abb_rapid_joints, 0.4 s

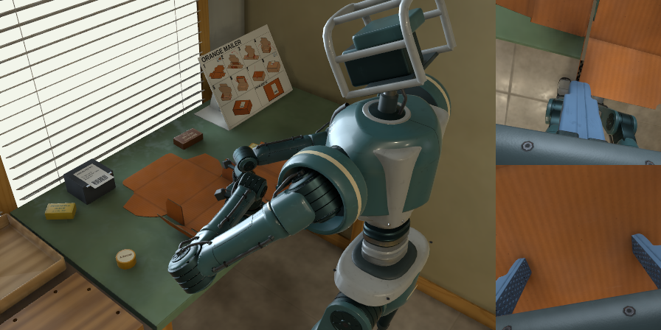R joints 44 12 -68 77 40 -85 56, 462 -32 16, 9 0 -100, 1 -100 0, 109. L joints 44 41 -77 126 42 -92 80, 327 126 90, 17 1 -99, 1 -100 0, 0. Torso joints 486. Base. Camera -378 972 1165, 50 -62 -60, -78 -63 0
T_ROB_R: MoveAbsJ [44.2,11.8,-67.7,76.8,40.3,-85.4,56.2], vmax, fine, tool0;
T_ROB_R: g_MoveTo 109.0;
T_ROB_L: MoveAbsJ [44.0,40.9,-77.4,125.7,42.3,-92.4,79.6], vmax, fine, tool0;
T_ROB_L: g_MoveTo 0.0;
Set_torso [485.9];
Set_base [0.0,0.0,0.0];

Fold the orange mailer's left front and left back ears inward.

T_ROB_R: MoveAbsJ [43.7,11.2,-68.6,74.7,39.9,-84.3,55.3], vmax, fine, tool0;
T_ROB_R: g_MoveTo 109.8;
T_ROB_L: MoveAbsJ [48.8,37.4,-73.3,113.5,48.9,-90.9,71.1], vmax, fine, tool0;
T_ROB_L: g_MoveTo 1.4;
Set_torso [484.7];
Set_base [-0.1,0.1,0.0];
